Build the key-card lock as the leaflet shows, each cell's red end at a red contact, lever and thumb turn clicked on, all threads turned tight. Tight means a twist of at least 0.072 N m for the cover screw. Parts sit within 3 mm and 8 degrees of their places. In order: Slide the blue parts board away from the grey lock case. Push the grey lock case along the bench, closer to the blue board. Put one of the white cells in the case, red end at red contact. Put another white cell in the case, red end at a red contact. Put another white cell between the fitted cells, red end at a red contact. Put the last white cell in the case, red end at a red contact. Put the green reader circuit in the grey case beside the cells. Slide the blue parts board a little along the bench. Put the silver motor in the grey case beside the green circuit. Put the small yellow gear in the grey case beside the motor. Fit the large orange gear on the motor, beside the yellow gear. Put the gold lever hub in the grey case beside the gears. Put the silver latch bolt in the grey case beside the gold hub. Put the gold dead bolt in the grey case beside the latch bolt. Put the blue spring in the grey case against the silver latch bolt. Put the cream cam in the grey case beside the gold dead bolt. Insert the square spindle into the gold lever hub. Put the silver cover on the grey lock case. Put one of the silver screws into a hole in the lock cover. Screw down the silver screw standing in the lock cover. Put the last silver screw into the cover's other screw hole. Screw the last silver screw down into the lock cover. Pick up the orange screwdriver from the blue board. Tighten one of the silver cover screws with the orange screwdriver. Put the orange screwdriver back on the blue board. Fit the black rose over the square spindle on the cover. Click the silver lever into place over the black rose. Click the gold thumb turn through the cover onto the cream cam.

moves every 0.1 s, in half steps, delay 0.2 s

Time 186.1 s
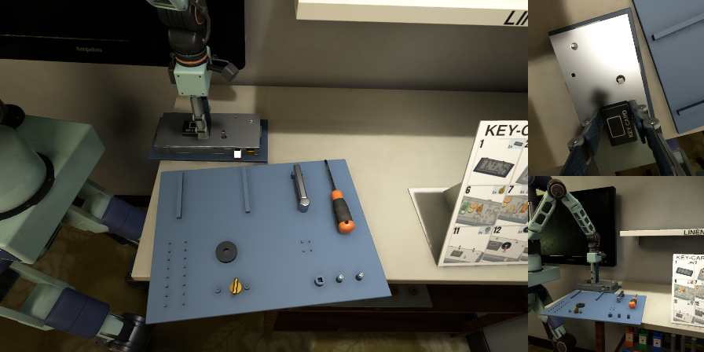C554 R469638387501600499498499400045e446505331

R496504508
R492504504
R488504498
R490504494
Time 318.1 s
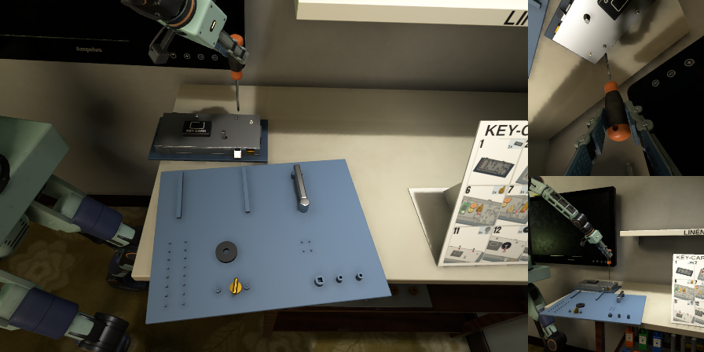C554 R487595399535574557415501552032e402492321

R498500500500486500500
R500500500500496500500
hold
hold
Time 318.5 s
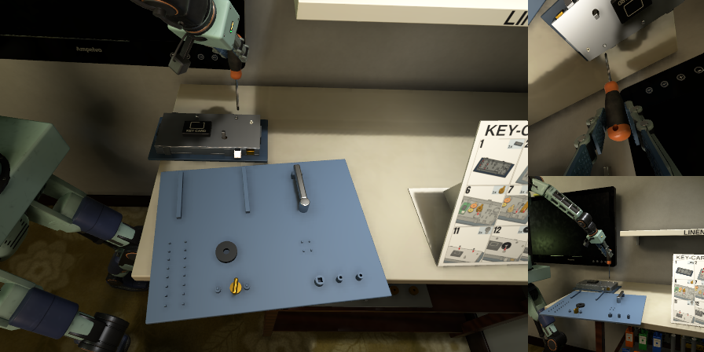C554 R488595399522574563405501532032e409495317

R498502498
R494506494
R492512490
R494512492
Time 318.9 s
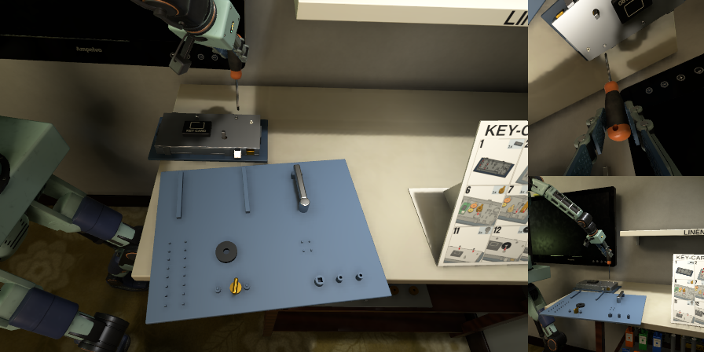C554 R487596399522574563405501532032e409495317

R496510494500498500500
R498506496
R500504498
hold
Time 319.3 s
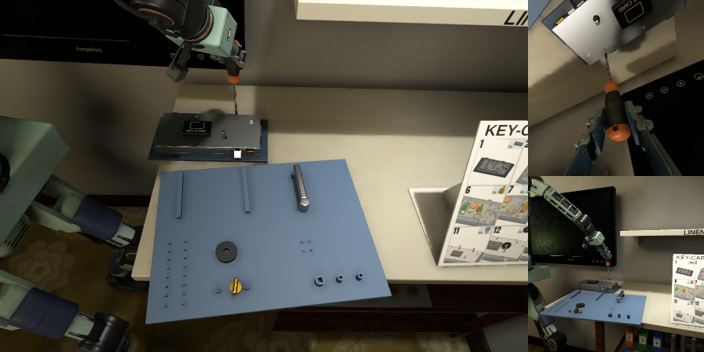C554 R486598397522574564405501531032e409496315

hold
hold
R500502500
R500504502
R500504502
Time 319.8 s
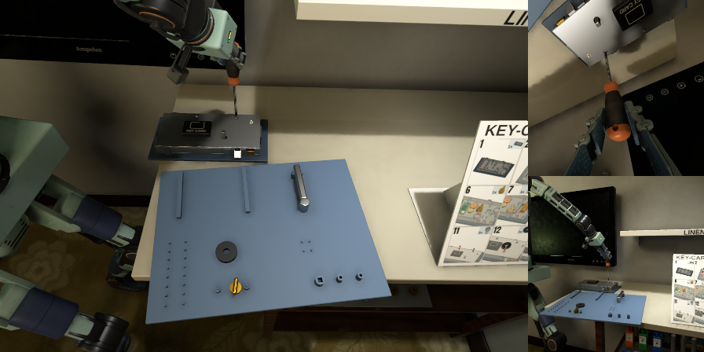C554 R486599397522574564405501531032e410496315

R500504500
R500506498
R500506498
R500506500
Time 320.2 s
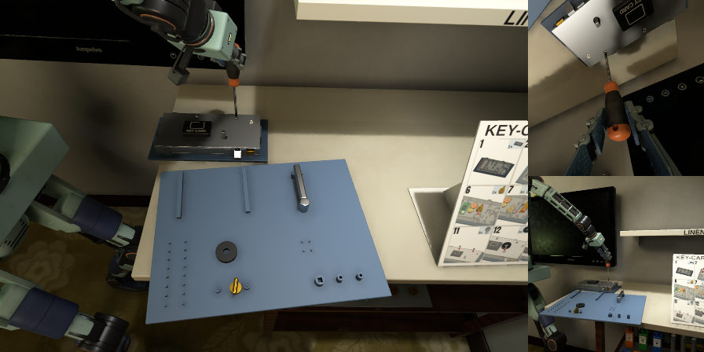C554 R486600397522574564405501531032e411496315

R500506500
hold
hold
R500508500500510500500
R498510500500518500500
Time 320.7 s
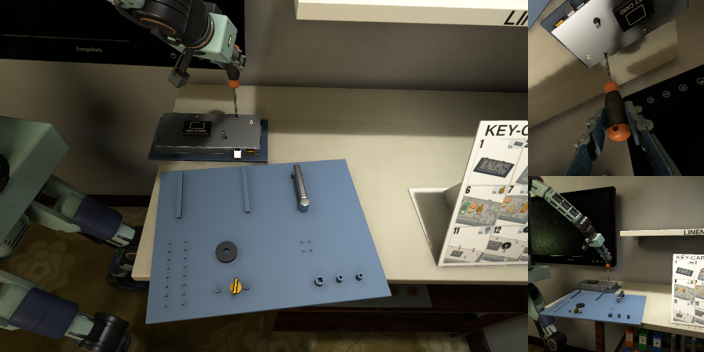C554 R486600397522574564405501531032e412497314

R498508502498524500500
R498508502498530502500
R498508502498532502500
R496508502498534500500
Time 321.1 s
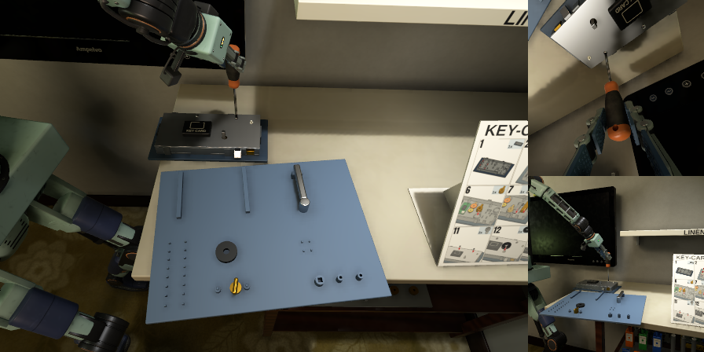C554 R486601397530573561409501542032e408495315

R496508500498534502500
R498508500500534502500
R498508500500532502500
R496508500498530502500
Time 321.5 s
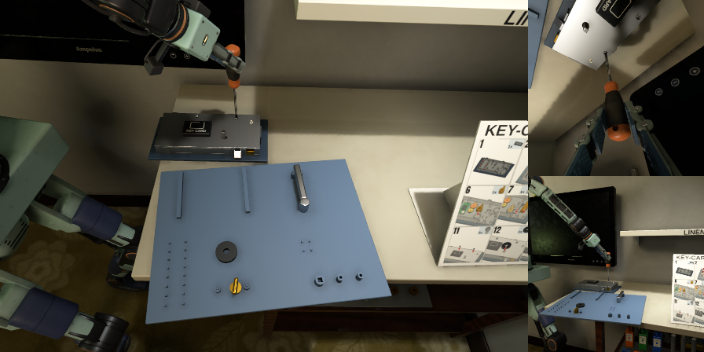C554 R486601398543573552422501563032e402493320

R498508500498526502500e470494551
R498508498498522502500e474496543
R498508498500520500500e478498537
R496508498500516500500e485500527
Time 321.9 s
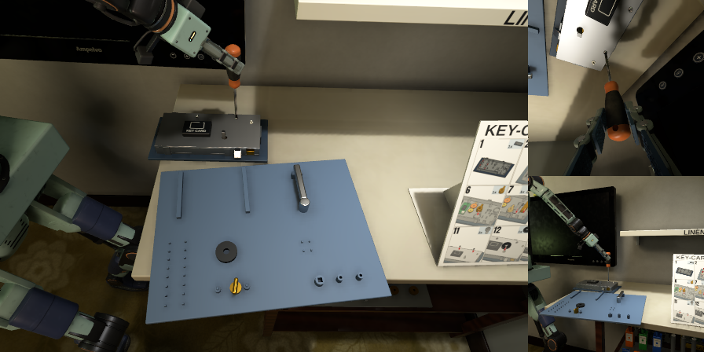C554 R485600398553573543436501577032e396491329

hold
hold
R500508496
R500508496498498502500
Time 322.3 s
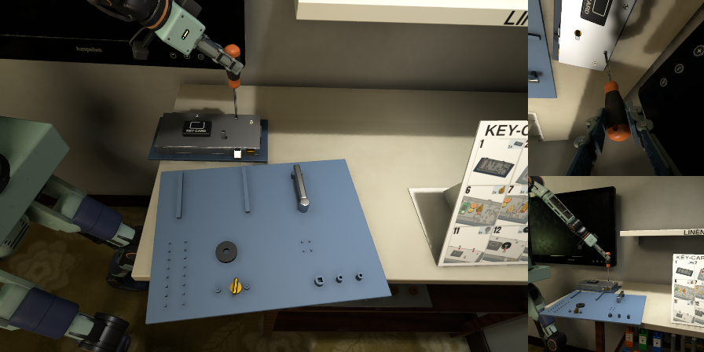C554 R485601398557573538443501582032e393490334

R500506496498492502500e515502485
R500506496498486502500e521504471
R500504496500486502500e519504471
R498498496500490500500
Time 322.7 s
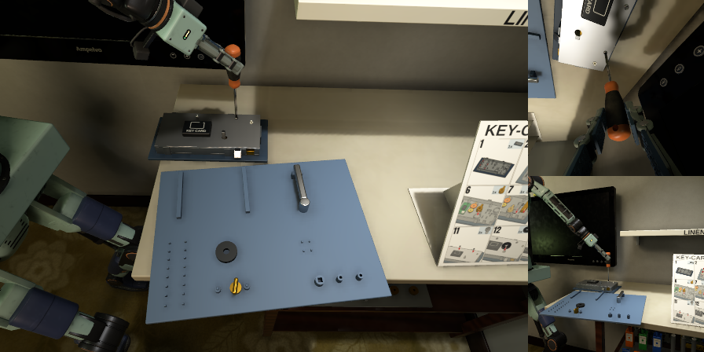C554 R485600398555573539441501581032e394490332

R498494498498494500500
R498486500
R500480502
R504480504
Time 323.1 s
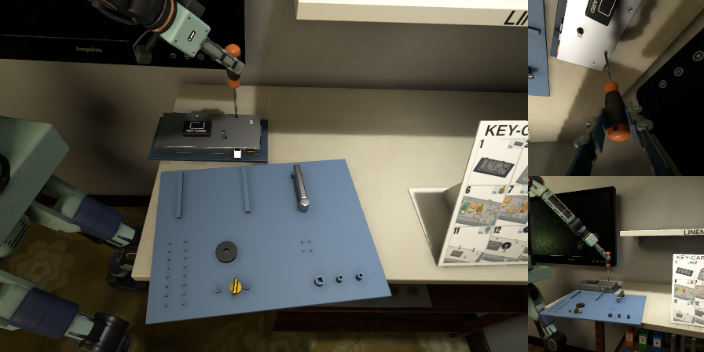C554 R485600398552574544435500576032e395491329

R510484506
R508492506
R506496504
hold
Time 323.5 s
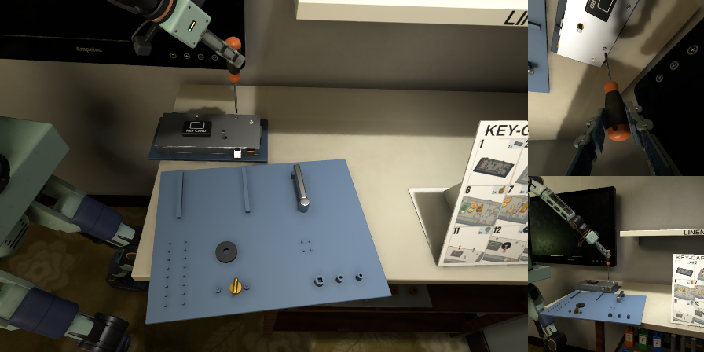C554 R486596398551574543435501576032e391490332

hold
hold
R500474502
R500454502
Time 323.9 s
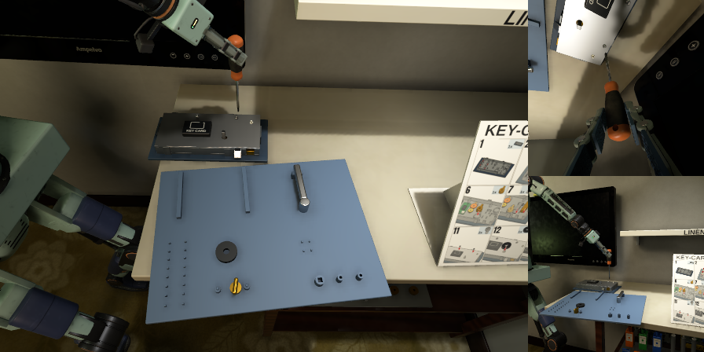C554 R487596399551574543435501576032e392490332

R498466498
R500488500502500498500
hold
R500500500
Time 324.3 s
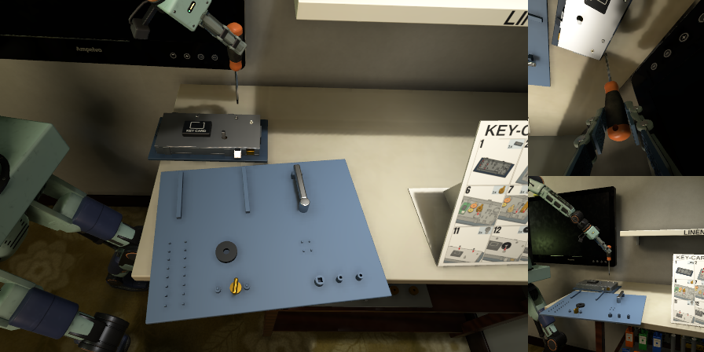C554 R487589399551574543435501576032e387489332

hold
hold
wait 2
Re504500492
hold
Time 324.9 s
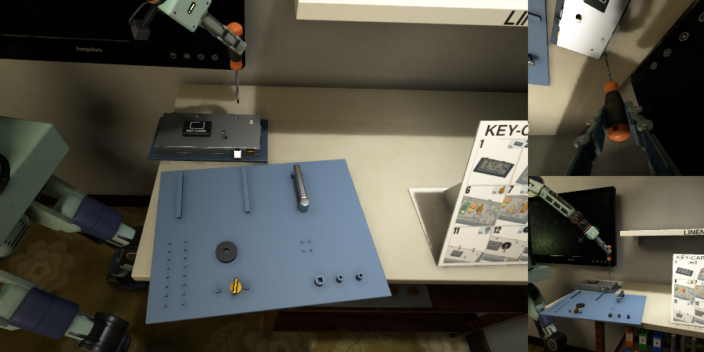C554 R487589399552574544435501576032e387489332

hold
hold
hold
hold
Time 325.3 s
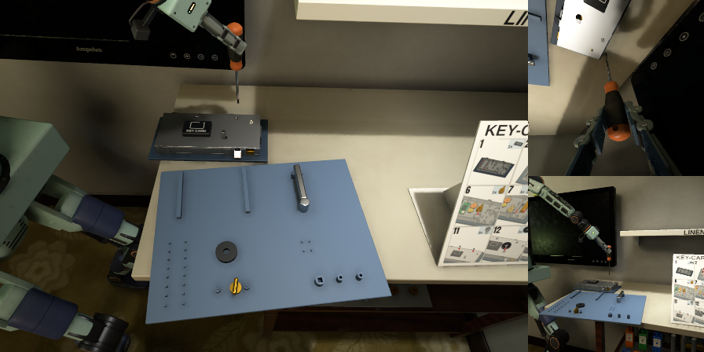C554 R487589399552574544435501576032e388489331

B502500500
B511502500
B526505500
B538507499
B541507499
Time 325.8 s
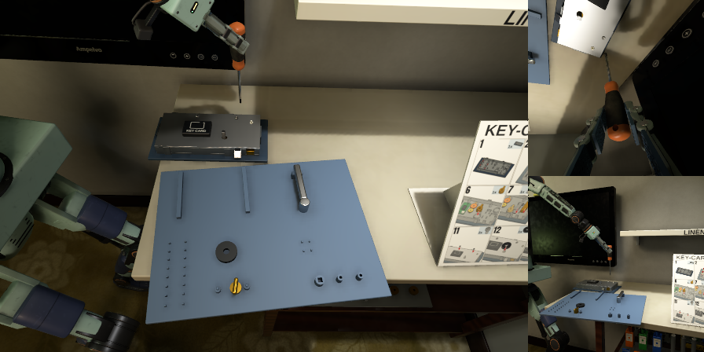C554 R489589399552573544435501576032e389489331

B535505499
B519503500
hold
hold
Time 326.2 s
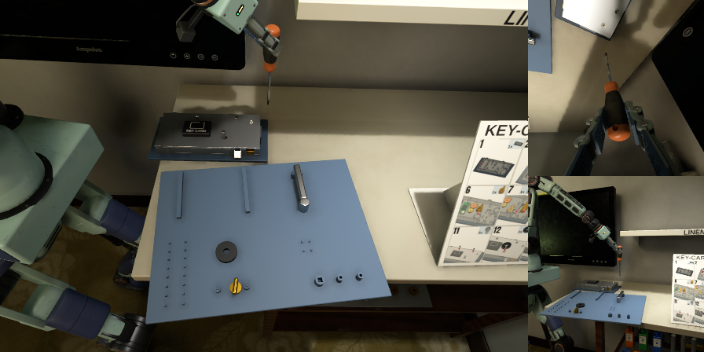C554 R507590399552574543435501576032e406489331

hold
hold
hold
R500500498500498500500
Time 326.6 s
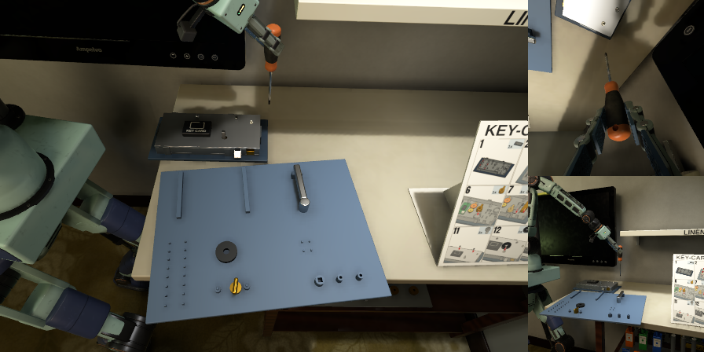C554 R506589399552574543435501576032e407489331

R504506492494490496500
R511512482488478490500
R515518477485468485500
R517522471483462483500
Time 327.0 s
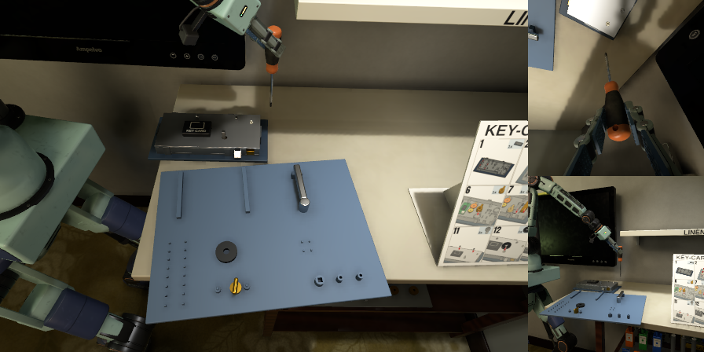C554 R507590398551574544431505572032e408489330

R517522469481458481500
R521526465479452477500
R526530459475444473500
R528534453473436469500
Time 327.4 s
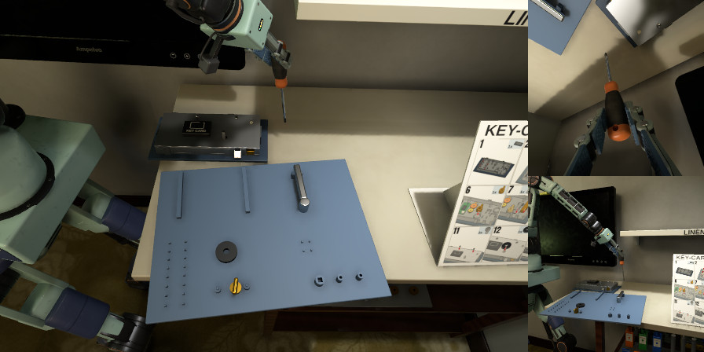C554 R511595391547573549415524547032e414490327

R530538447471430463500
R534540443472424459500
R534540443472422457500
R536542441474422455500
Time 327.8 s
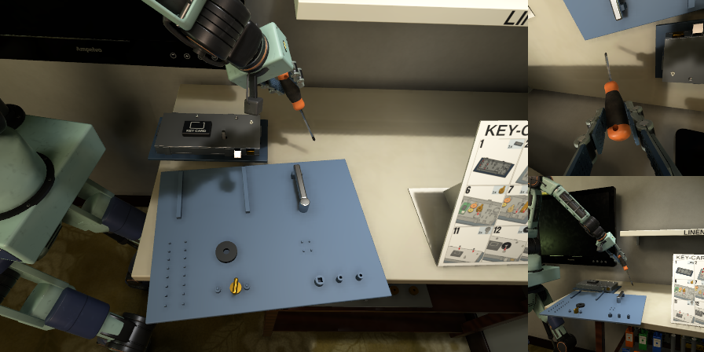C554 R518603380540573556414551495032e426494318

R534542443476424453500
R534542443478424453500
R536542443478424451500
R536542441480424449500
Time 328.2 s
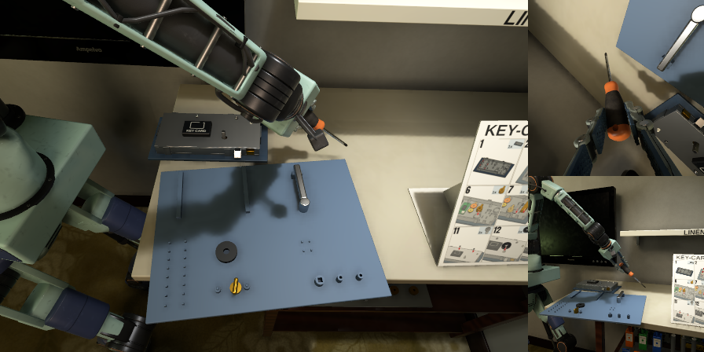C554 R525612367529572563455568443032e440504303

R534542441484424449500
R536542441486422447500
R536542441490424448500
R536542441492424448500
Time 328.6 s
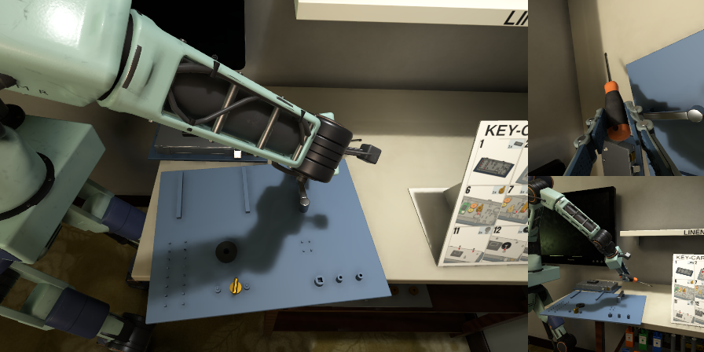C554 R533622354517572567522564426032e451518290

R536542443494424448500
R536542443494426446500
R536542443498426446500
R534538443500428448500
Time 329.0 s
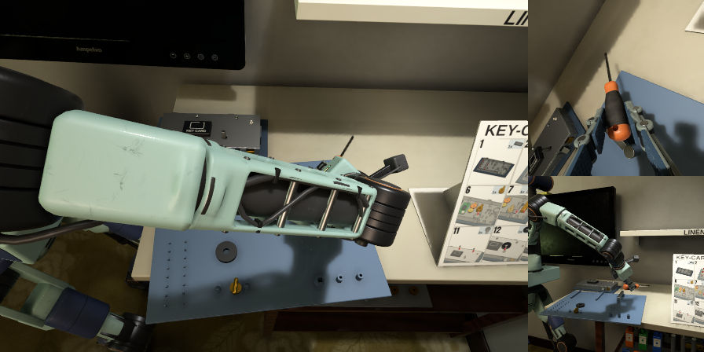C554 R541631341504571570580539455032e461538280

R530536451502438454500
R523530465503452464500
R515532479501472478500
R506534492500488490500
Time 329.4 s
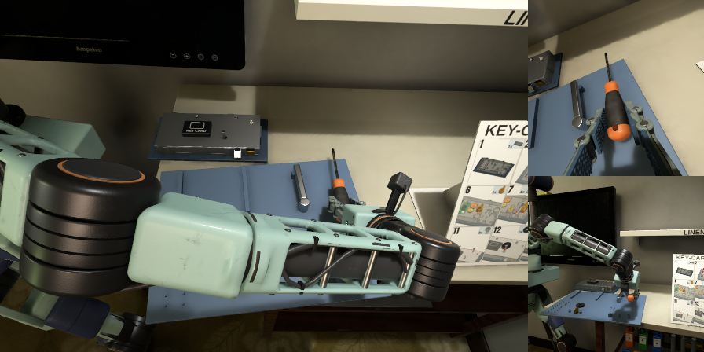C554 R547640329494571570600506503032e468558279

R502524498
R502516500
R502506500500500500500
hold
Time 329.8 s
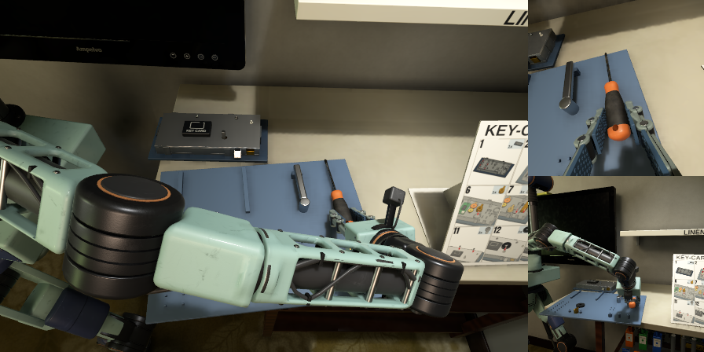C554 R549646327492571570599499513032e471567281

hold
R502506500498500500514
hold
hold
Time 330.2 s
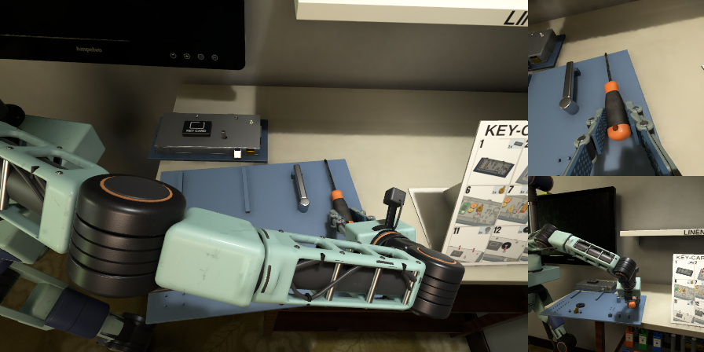C554 R549646327491571570599499513032e472568281

hold
hold
hold
R500482502
R498460502500500500507
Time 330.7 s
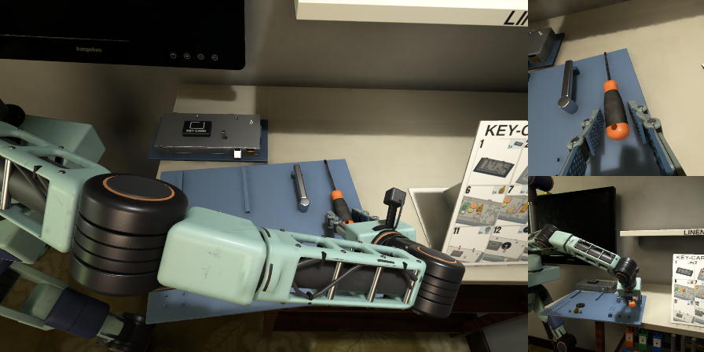C554 R549646327491571570599499513046e472568281

R494428500
R484412495496498500500
R457430484484496497500
R425462477472496495500
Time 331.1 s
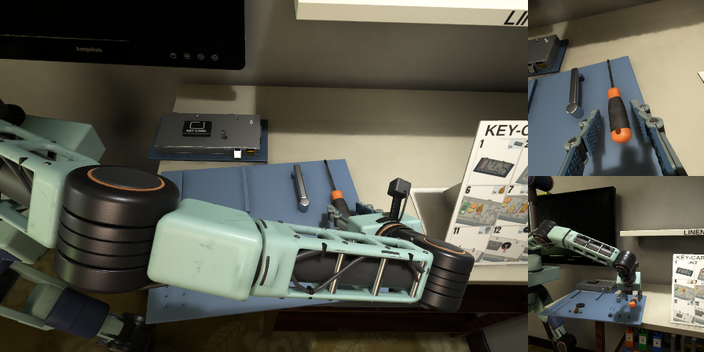C554 R548638328491571570599499513054e470562280

R399490468464494495500
R383506463460492494500
R379512463460490494500
R377512463458490494500
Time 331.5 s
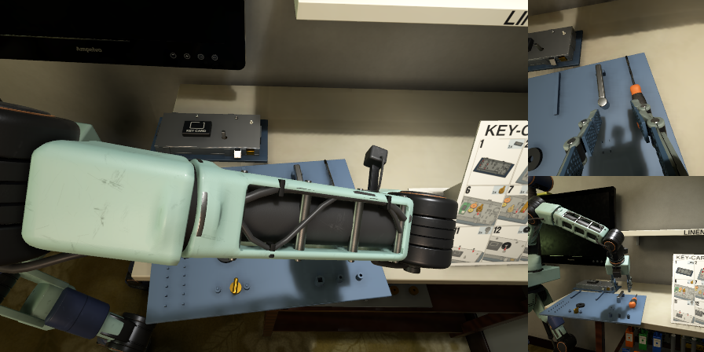C554 R533628323492584554599498517054e458537277

R377512463456490494500
R379510463458492492500
R389510466462492493500
R407510472468494495500
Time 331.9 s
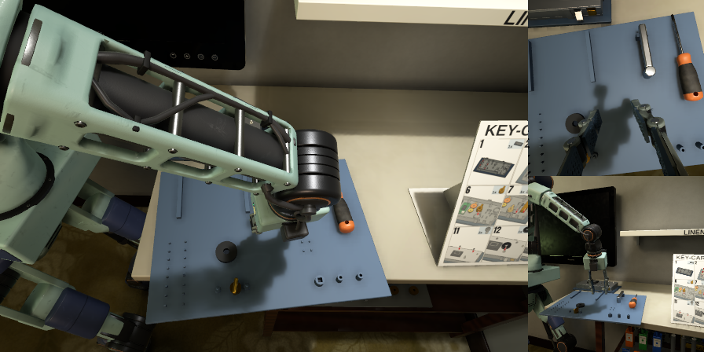C554 R507631315496597525597498523054e440512284

R441520484480496499500
R470526493490498502500
R490520498496498502500
hold
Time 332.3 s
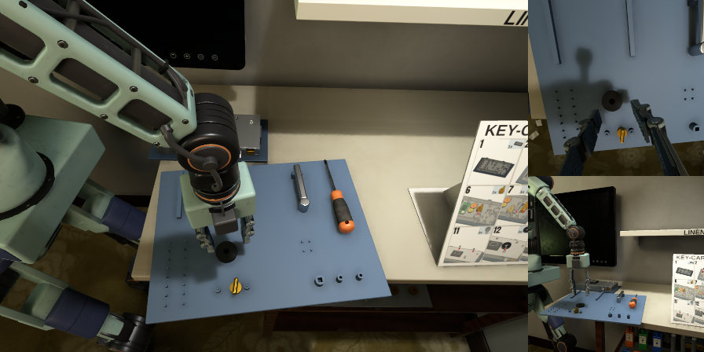C554 R487633308501600502596499527054e428499298

hold
hold
R502510504
R502518508500500502500
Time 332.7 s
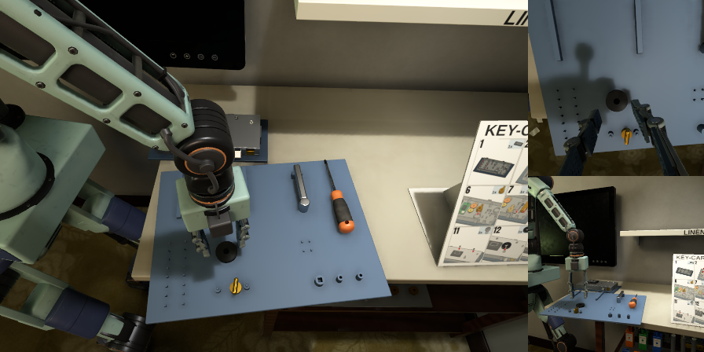C554 R486636308500600500596500528054e429500298

R502524508
R502528506
R500530504
R500530502
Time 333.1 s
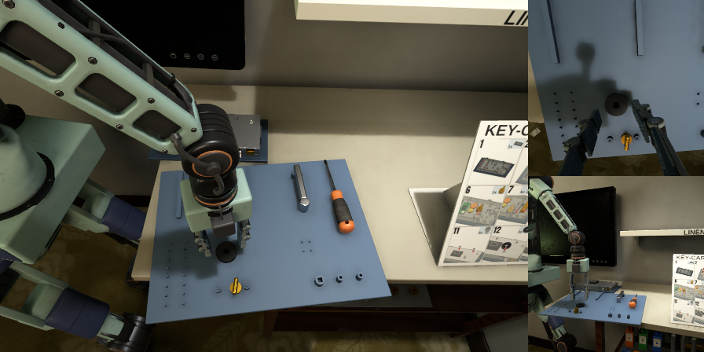C554 R486639309499600500596501528054e432501298

R500522500
R500514500
hold
hold
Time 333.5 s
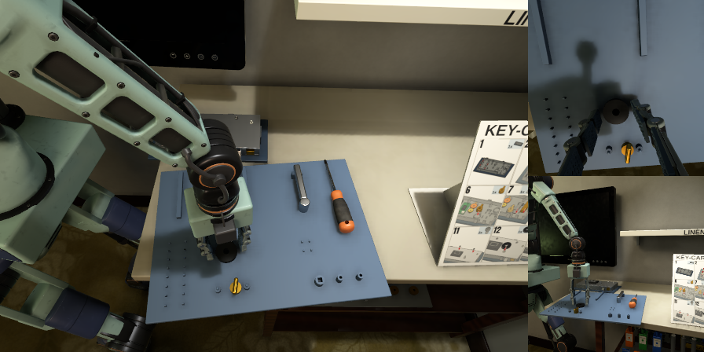C554 R486645310499600500596501528054e437504297

hold
R500500500500500500484
hold
hold
hold
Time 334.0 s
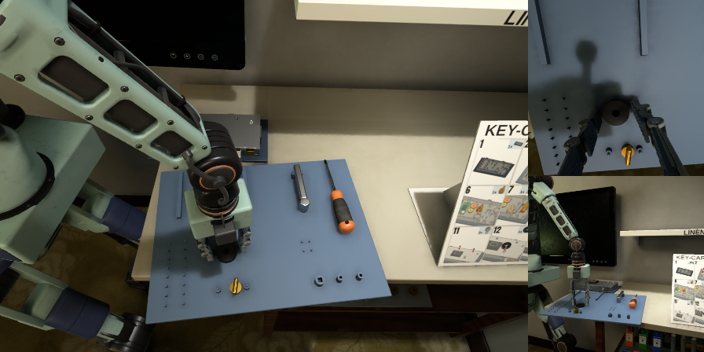C554 R486646310499600500596501528052e438505297

hold
R500500500500500500494
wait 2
R500486502
R498474508
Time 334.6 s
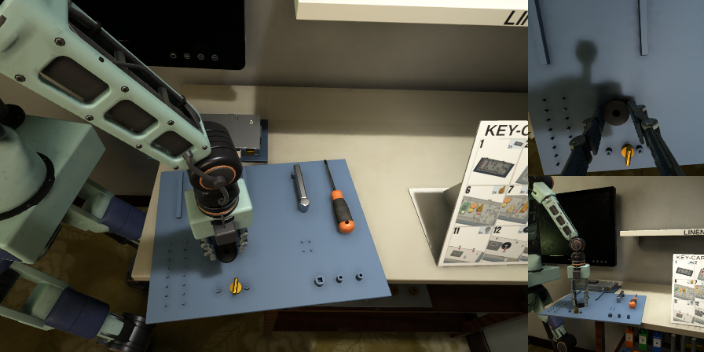C554 R486646310499600500596501528042e438505297

R495474532500498500500
R493480564500494500500
R490480596500492500500
R485478616500490500500
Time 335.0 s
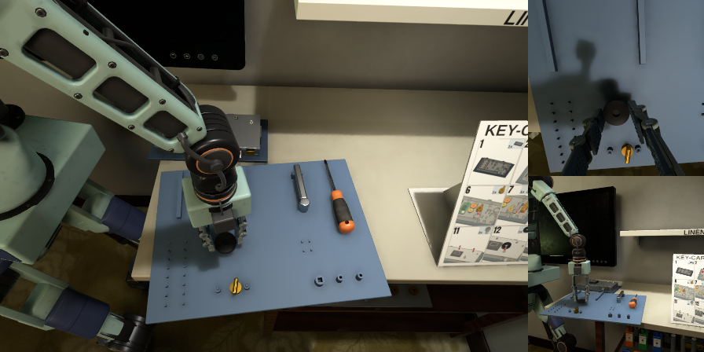C554 R486641315500600500596500529042e435502299

R485474624500490500500
R485474626502490500500
R487476624504490500500
R487476624504490500500
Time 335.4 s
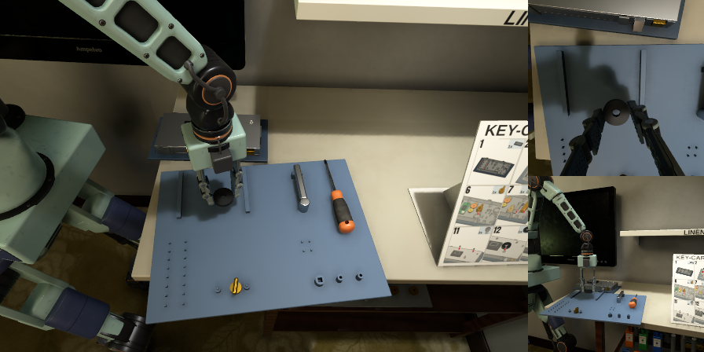C554 R483636340500600499593500536042e435499311

R485474626502490500500
R485474622502490500500
R488476614502490500500
R490482600502490500500
